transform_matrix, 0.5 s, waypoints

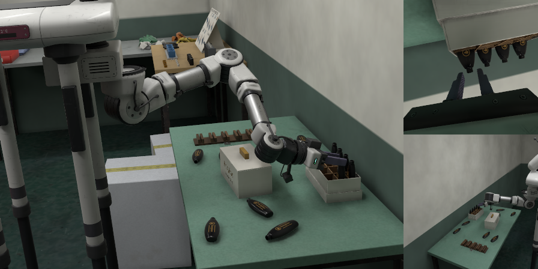R 829 -139 122, 94 14 -31, -15 99 0, 30. Base. Camera 305 -1492 708, 9 94 -33, 99 -12 -6
matrix: -0.303 -0.147 0.942 0.829 -0.047 0.989 0.139 -0.139 -0.952 -0.002 -0.307 0.122; gripper: 0.030
base: 0.000 0.000 0.000

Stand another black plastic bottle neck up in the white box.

matrix: -0.296 -0.322 0.899 0.806 -0.435 0.884 0.173 -0.107 -0.851 -0.340 -0.401 0.148
